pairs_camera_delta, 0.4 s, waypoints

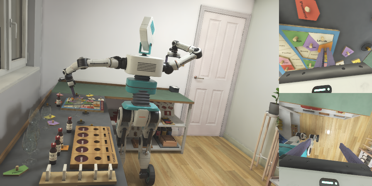R 344 -266 2250, -13 97 22, 97 7 25, 128. L -630 38 2039, 14 91 39, -42 -30 86, 11. Base. Camera 614, 13 -97 -22

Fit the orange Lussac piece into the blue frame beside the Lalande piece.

R: position x=+0 y=+0 z=+0 | L: position x=+0 y=+6 z=+3 rotation rx=-4.8 ry=-1.2 rz=+2.5 grip=-11 | base forward=+0 left=+0 turn_left=+0.0
